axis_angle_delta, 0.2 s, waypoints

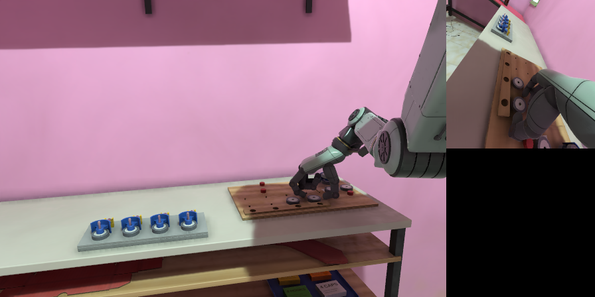R 43 -558 13, 2 -1 -100, 93 -36 2, 28, tips 22 24 129, 22 89 130, 8 52 89, -14 49 79. Base. Camera 385 254 378, -9 -97 -23, -99 10 -4

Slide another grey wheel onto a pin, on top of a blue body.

position: 0.0 0.0 -0.7; gripper: 2.8; thumb: 0.0 -0.1 0.0; index: 0.0 0.0 0.0; middle: 0.0 0.0 0.0; ring: 0.1 0.1 -0.1
base: 0.0 0.0 0.0
